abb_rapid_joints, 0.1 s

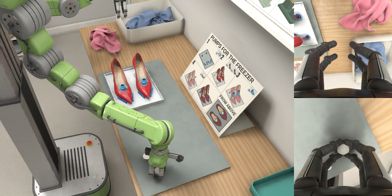R joints 41 5 40 41 148 104 -134, 428 -502 30, 0 0 -100, -50 -87 0, 1, tips 19 -7 146, 18 10 146, -18 9 146, -18 -9 145. L joints 20 -17 81 54 106 163 -6, 463 335 260, 0 0 -100, 4 100 0, 29, tips 18 22 147, 18 -22 147, -18 -22 147, -18 22 146. Torso joints 816. Base. Camera 237 -1043 1041, 18 67 -72, 97 -26 0
T_ROB_R: MoveAbsJ [41.3,4.9,39.7,41.3,147.7,103.6,-133.7], vmax, fine, tool0;
T_ROB_R: g_MoveTo 0.9;
T_ROB_R: Set_thumb [19.4,-7.1,145.7];
T_ROB_R: Set_index [18.4,9.8,145.9];
T_ROB_R: Set_middle [-18.4,9.4,145.7];
T_ROB_R: Set_ring [-18.4,-8.6,145.5];
T_ROB_L: MoveAbsJ [19.9,-16.9,81.2,53.8,106.2,163.5,-5.7], vmax, fine, tool0;
T_ROB_L: g_MoveTo 28.7;
T_ROB_L: Set_thumb [18.1,22.3,146.7];
T_ROB_L: Set_index [18.4,-22.4,147.1];
T_ROB_L: Set_middle [-18.4,-21.8,146.6];
T_ROB_L: Set_ring [-18.4,21.6,146.3];
Set_torso [815.9];
Set_base [0.0,0.0,0.0];

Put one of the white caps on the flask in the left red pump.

T_ROB_R: MoveAbsJ [41.3,4.1,41.2,41.9,146.9,105.3,-134.5], vmax, fine, tool0;
T_ROB_R: g_MoveTo 0.0;
T_ROB_R: Set_thumb [18.5,-1.1,143.1];
T_ROB_R: Set_index [18.4,0.4,142.4];
T_ROB_R: Set_middle [-18.4,0.5,142.2];
T_ROB_R: Set_ring [-18.4,-0.9,142.3];
T_ROB_L: g_MoveTo 29.0;
T_ROB_L: Set_thumb [18.1,22.9,146.8];
T_ROB_L: Set_index [18.4,-22.5,147.1];
T_ROB_L: Set_middle [-18.4,-22.1,146.7];
T_ROB_L: Set_ring [-18.4,22.0,146.2];
Set_base [-0.1,-0.2,0.0];
